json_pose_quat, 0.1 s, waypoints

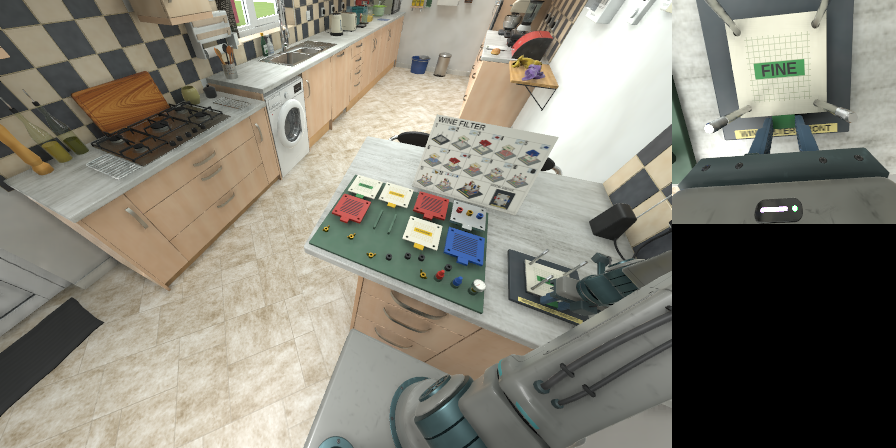R 475 -279 37, 19 0 -98, -1 -100 0, 31. Base. Camera -6 182 669, 59 27 -76, 42 -91 0
{"arm": {"position": [0.475, -0.279, 0.037], "rotation": [0.001, 0.995, -0.006, 0.096], "gripper": 0.031}, "base": [0.000, 0.000, 0.000]}

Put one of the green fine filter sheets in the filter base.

{"arm": {"rotation": [0.000, 0.995, -0.011, 0.096], "gripper": 0.044}, "base": [0.000, 0.000, -0.001]}
